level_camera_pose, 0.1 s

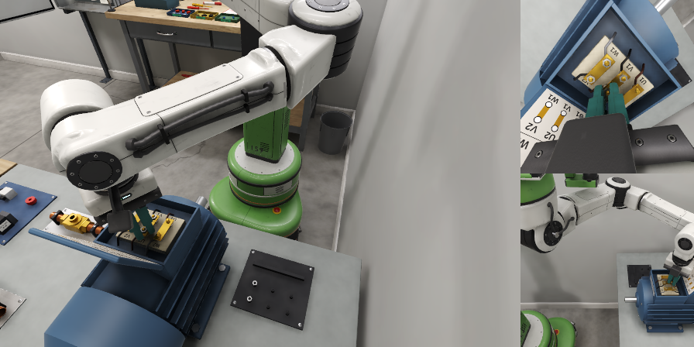R -205 406 266, 1 100 0, 80 0 60, 9. Base. Camera 664, 0 71 70, 100 0 0
R449601316501600500580500560009 B500500500

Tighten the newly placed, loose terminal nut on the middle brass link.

R449601317500600500595500532000
